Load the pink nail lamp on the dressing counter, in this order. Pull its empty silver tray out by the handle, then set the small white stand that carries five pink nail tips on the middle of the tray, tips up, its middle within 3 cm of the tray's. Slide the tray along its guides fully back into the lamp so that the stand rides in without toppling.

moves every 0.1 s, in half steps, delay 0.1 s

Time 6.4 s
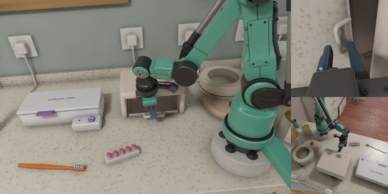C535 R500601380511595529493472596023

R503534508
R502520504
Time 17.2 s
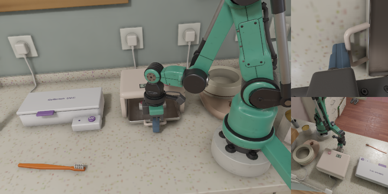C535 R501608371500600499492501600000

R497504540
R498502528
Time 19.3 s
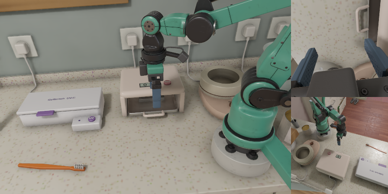C535 R501579369500600500492500600075

hold
hold
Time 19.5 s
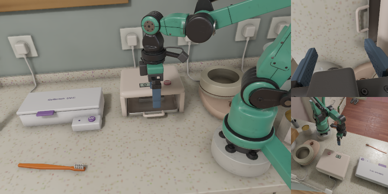C535 R501579369500600500492500600075

hold
hold
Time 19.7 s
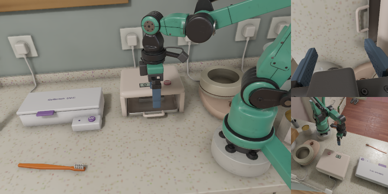C535 R501579369500600500492500600075

hold
hold
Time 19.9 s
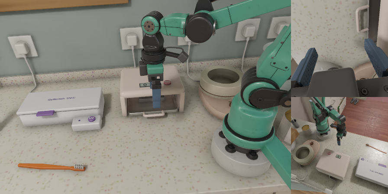C535 R501579369500600500492500600075

done
